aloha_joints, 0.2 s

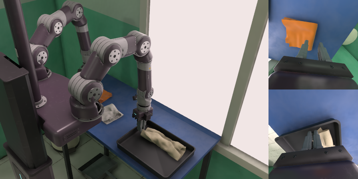R joints 4 41 43 91 0 10 95, 365 -208 45, -9 0 -100, 98 -15 -9, 9. L joints 14 54 15 100 19 11 -27, 426 262 67, 1 -6 -100, -10 99 -6, 35. Torso joints 811. Base. Camera -444 -913 1041, 60 56 -58, 69 -72 1
[0.237, 0.941, 0.270, 1.748, 0.330, 0.199, -0.464, 0.37, 0.063, 0.714, 0.756, 1.585, -0.005, 0.174, 1.665, 0.10, 0.811, 0.000, 0.000, 0.000]

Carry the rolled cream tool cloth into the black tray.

[0.237, 0.941, 0.271, 1.748, 0.330, 0.199, -0.464, 0.37, 0.047, 0.684, 0.734, 1.601, -0.014, 0.236, 1.690, 0.08, 0.811, 0.000, 0.000, 0.000]
